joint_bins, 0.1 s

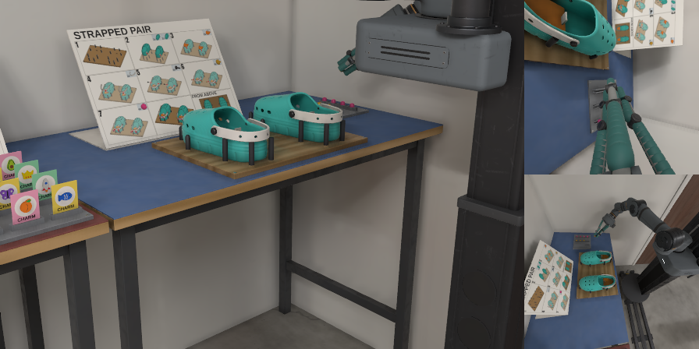R joints -24 94 82 44 -101 -94 -29, 560 -275 160, 65 45 -61, 28 61 74, 17. Torso joints 865. Base. Camera -588 1031 449, 71 -63 -32, -66 -75 0

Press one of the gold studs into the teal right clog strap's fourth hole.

129 129 132 122 130 115 104 20 128 128 128 128
